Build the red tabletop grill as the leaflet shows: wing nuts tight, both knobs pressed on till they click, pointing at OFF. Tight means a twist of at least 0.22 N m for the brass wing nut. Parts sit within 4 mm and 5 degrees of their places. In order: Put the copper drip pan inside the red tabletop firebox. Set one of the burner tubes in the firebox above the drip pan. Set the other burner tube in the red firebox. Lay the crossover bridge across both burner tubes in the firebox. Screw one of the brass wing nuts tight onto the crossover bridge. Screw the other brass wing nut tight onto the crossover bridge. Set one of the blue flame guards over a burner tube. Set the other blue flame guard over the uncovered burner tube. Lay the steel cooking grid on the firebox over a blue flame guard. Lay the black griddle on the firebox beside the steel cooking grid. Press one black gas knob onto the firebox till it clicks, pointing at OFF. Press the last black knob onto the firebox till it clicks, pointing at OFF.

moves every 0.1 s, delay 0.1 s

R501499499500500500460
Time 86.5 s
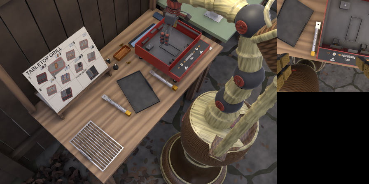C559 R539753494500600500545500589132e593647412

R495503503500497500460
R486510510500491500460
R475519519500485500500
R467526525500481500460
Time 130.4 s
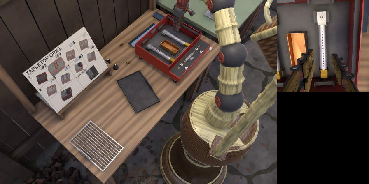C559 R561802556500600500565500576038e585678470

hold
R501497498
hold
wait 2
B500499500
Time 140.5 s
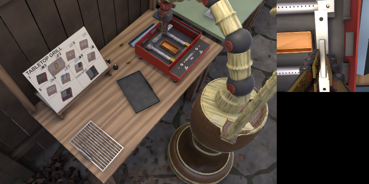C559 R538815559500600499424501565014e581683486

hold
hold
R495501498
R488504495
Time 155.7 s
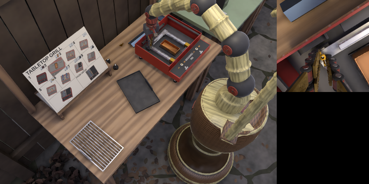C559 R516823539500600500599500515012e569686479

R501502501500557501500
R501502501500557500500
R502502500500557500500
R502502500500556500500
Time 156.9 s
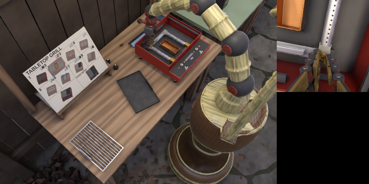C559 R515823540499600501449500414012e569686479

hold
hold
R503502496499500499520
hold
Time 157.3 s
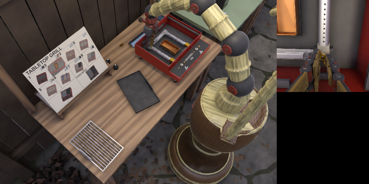C559 R515823540499600501441500419012e569686478

hold
hold
hold
hold
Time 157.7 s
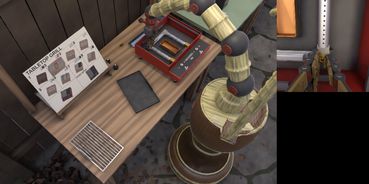C559 R516824539500600500441500419021e569686479

hold
hold
R500494499
R500483499
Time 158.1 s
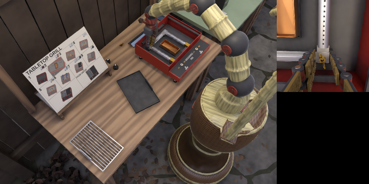C559 R516824539500600500441500419032e569686479

R501476499500494501500
R501482498500473500500
R502493498500453499500
R500499499501442499500
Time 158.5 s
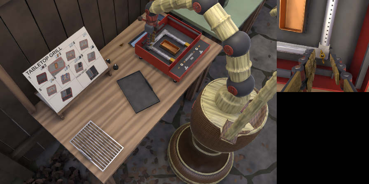C559 R516817539500600500462500407032e570683477

R500499499500441500500
R501498498500441500500
R502498499500441500500
R502498499501441500500
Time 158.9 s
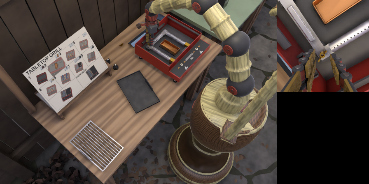C559 R516818539500600500543500410032e570683477

R501498499501441500500
R501498499501441500500
R501498499500441499500
R501499499500441499500
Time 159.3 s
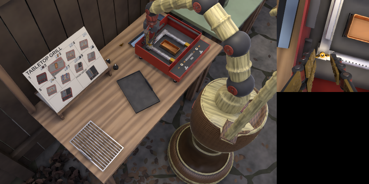C559 R516818539499600500598501481032e571683477

R500498499500440500500
R500499499501440500500
R501498499501441500500
R501498499501441499500
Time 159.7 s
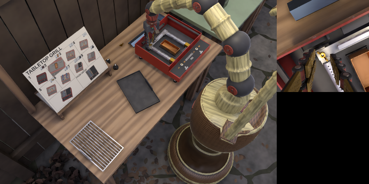C559 R516818539499600500586500552032e571683477

R500498499500441499500
R500498499500441500500
R500498499500441500500
R501498499501441500500
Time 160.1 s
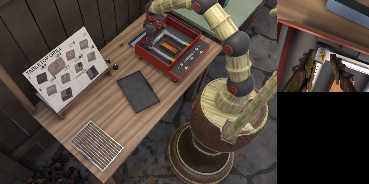C559 R516818540499600500520500598032e570683477

R500498499501441500500
R500498498501441500500
R499498499501441500500
R500498498501441500500
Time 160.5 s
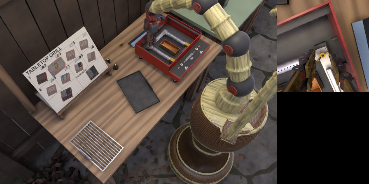C559 R516818540499600500433499574032e570683477

R500498499501441500500
R501498498500441499500
R500498498500441499500
R500499498501441500500
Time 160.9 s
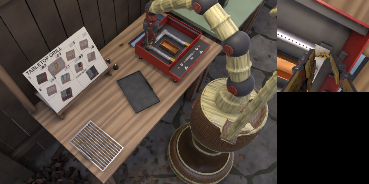C559 R516818539500600500401500511032e570683477

R500499499501448500500
R501500498500468500500
R501503498
R501507499
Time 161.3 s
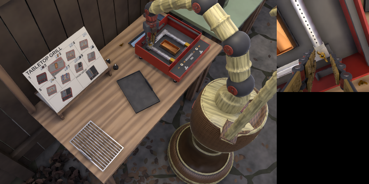C559 R515818539500600500412500453032e570683477

R500508499
R500504499
hold
R501498499501500500468
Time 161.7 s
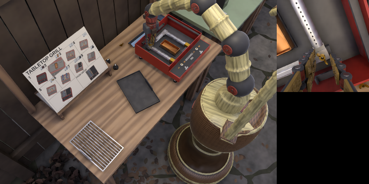C559 R515821539500600500412500453032e569685478

hold
hold
hold
hold
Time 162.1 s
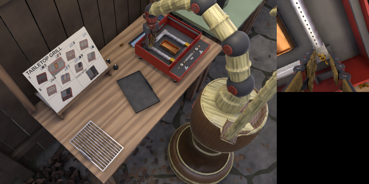C559 R516821539500600501412500453024e569685478

hold
hold
R499497499
hold
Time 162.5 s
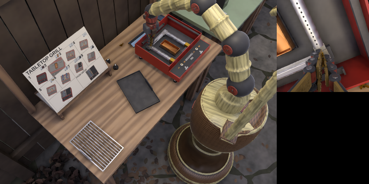C559 R516822539500600500412500453003e569685478

hold
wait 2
R500497499500523501500
R500497499500546501500
R500497500500559501500
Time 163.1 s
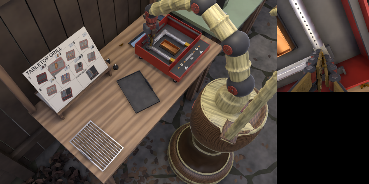C559 R516822539500600500404500472003e569685478

R500497500500559500500
R500497500500559500500
R501497500500559501500
R501497500500559501500
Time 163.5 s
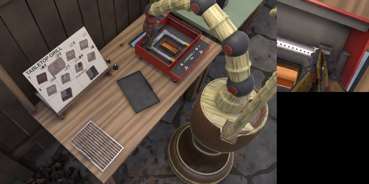C559 R515822539500600500414500552003e569685478

R501497500500559501500
R502497500499560501500
R502497499499560501500
R502497499499559501500
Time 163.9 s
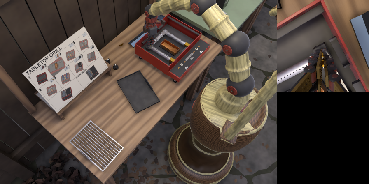C559 R515822539500600501471499596003e569685478

R502497499500559500500
R503497499500559500500
R503497498500559501500
R503497498500560501500
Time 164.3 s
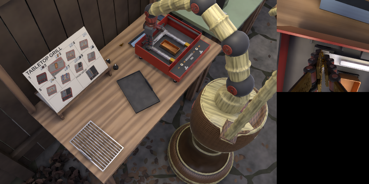C559 R515822540500600501559500581003e570685478

R503497497500560501500
R502497497499559500500
R502497497499559500500
R502497497499559500500
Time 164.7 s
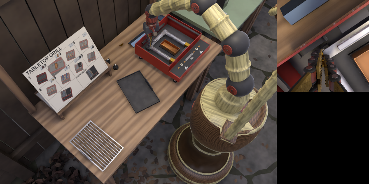C559 R516822540499600501598501520003e570685478

R501497497499559500500
R501497497499559500500
R501497497499560501500
R501497497499560501500
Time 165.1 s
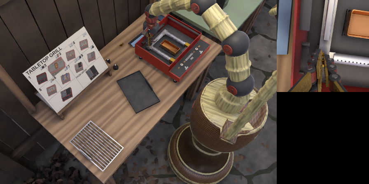C559 R516822540500600501575501433003e569685478

R500497497499559501500
R500497497499559501500
R500497497500559501500
R499497498500559501500
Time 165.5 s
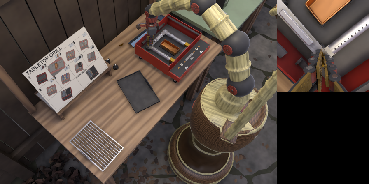C559 R516822540500600500511500401003e569685478

R499497498500556501500
R499497498500537501500
R499497498500515501500
hold
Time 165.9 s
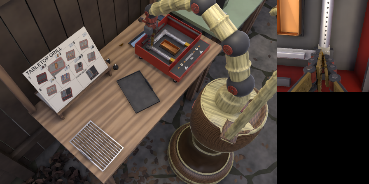C559 R516822539500600500441501419003e569685478

hold
R499497498500499501516
hold
hold
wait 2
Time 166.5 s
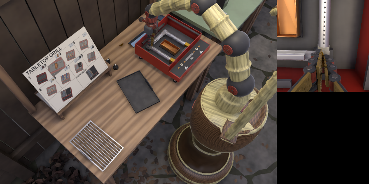C559 R516822539500600500441500419003e569685478

hold
R502499499500500500500
hold
R501494499
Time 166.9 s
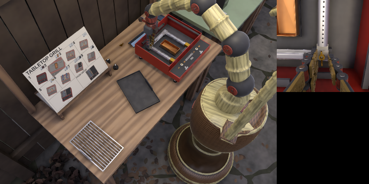C559 R515821539500600500441500419022e569685478

R500488498
R500486498500488500500
R501491498500465500500
R501496499501448500500
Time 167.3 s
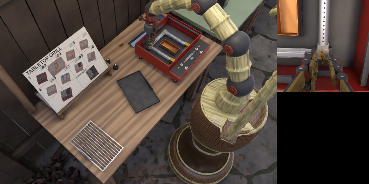C559 R515818539499600500450500413022e570683477

R501499499501442500500
R501498498501441499500
R501498498500441499500
R501498499500441500500
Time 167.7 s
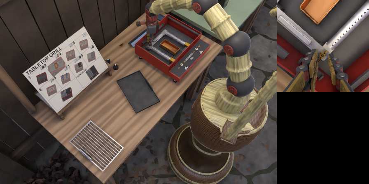C559 R516818539500600501529501404022e570683476

R502499499500441500500
R502498499501440500500
R501498499501440500500
R500498499500441499500
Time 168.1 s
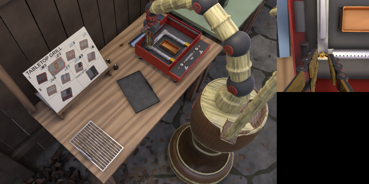C559 R516818539499600501591501458022e571683477

R501499499500441499500
R500498499501441500500
R501498499501441500500
R501497499501441500500
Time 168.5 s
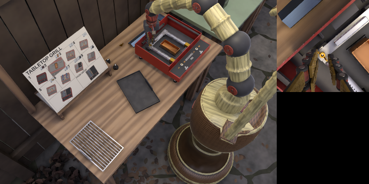C559 R516818539499600500592501538022e571683477

R501498499500441499500
R500498499500441499500
R500499499501441500500
R500498499501441500500
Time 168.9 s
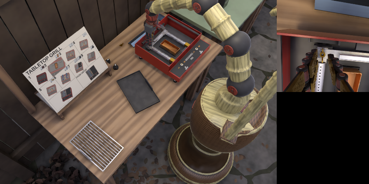C559 R516818539500600500544500590022e570683477

R500498499501441500500
R500498499500441500500
R500499499500441500500
R500498499501441500500
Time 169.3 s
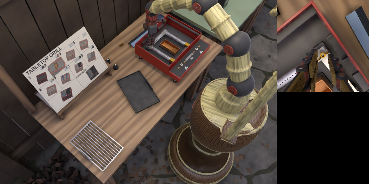C559 R516818539499600500454500589022e570683477

R500498499501440500500
R500497498501440500500
R500498498501441499500
R500498498501441500500
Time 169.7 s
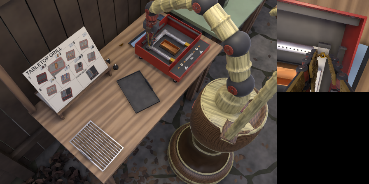C559 R516818540499600500406499534022e570683477

R500498498501441500500
R501499499500454500500
R501501499500476500500
R501505499500493500500
